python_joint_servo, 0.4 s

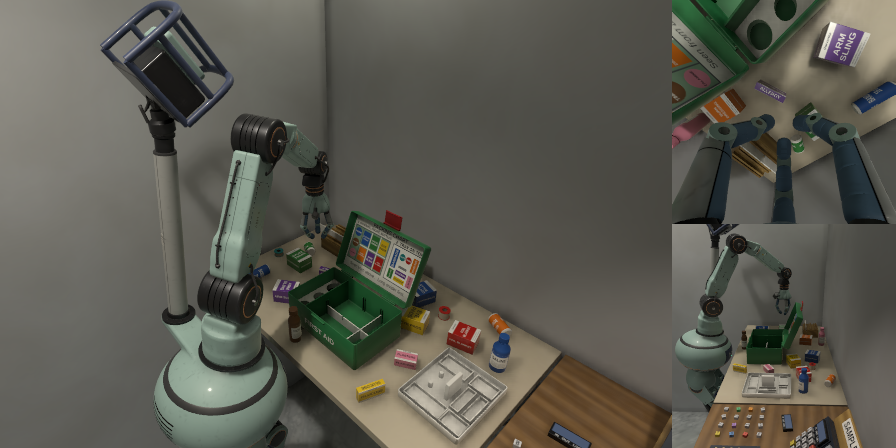R joints -27 13 107 -7 54 -80, 394 191 191, 0 -3 -100, -35 94 -3, 25, tips 0 -21 147, 17 10 146, -17 10 146. Torso joints 277. Base. Camera -363 -782 962, 56 65 -51, 75 -66 -1
arm.servo_j([-0.470, 0.232, 1.868, -0.114, 0.935, -1.395])
arm.gripper.move(0.025)
arm.move_thumb(0.000, -0.021, 0.147)
arm.move_index(0.017, 0.010, 0.146)
arm.move_middle(-0.017, 0.010, 0.146)
torso.move(0.277)
base.move(0.000, 0.000, 0.000)

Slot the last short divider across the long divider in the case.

arm.servo_j([-0.446, 0.515, 1.463, -0.073, 1.045, -1.569])
